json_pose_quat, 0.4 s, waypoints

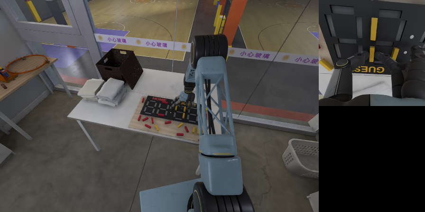R 772 -174 45, 0 0 -100, 41 91 0, 14, tips 0 -20 176, 30 111 168, 0 18 178, -30 111 168. Camera 18 188 929, 67 -13 -73, -19 -98 0
{"arm": {"position": [0.772, -0.174, 0.045], "rotation": [0.000, -0.208, -0.978, 0.000], "gripper": 0.014, "thumb": [0.000, -0.020, 0.176], "index": [0.030, 0.111, 0.168], "middle": [0.000, 0.018, 0.178], "ring": [-0.030, 0.111, 0.168]}}

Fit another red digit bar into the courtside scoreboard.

{"arm": {"position": [0.768, -0.179, 0.061], "gripper": 0.019, "thumb": [0.000, -0.022, 0.176], "index": [0.030, 0.124, 0.158], "middle": [0.000, 0.020, 0.178], "ring": [-0.030, 0.123, 0.158]}}
